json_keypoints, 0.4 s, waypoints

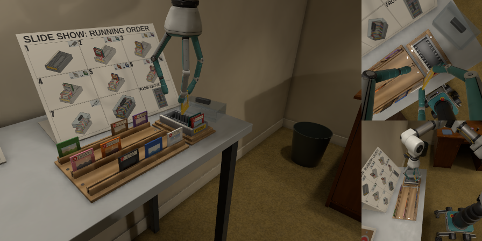R 556 -180 129, 9 0 -100, -92 -38 -9, 56, tips 0 -34 200, 30 17 200, -30 17 200. Base. Camera 153 262 350, 60 -67 -45, -75 -67 0
{"arm": {"points": [545.3, -180.0, 248.9, 591.4, -165.4, 132.7, 521.4, -194.2, 126.2], "thumb": [0.0, -34.3, 199.7], "index": [30.2, 17.0, 199.5], "middle": [-29.7, 17.1, 199.7]}, "base": [0.0, 0.0, 0.000]}

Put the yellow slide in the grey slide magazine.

{"arm": {"points": [546.0, -221.2, 218.9, 591.5, -222.5, 103.7, 530.7, -219.9, 96.0], "index": [26.9, 16.4, 199.1], "middle": [-26.4, 17.2, 199.8]}}
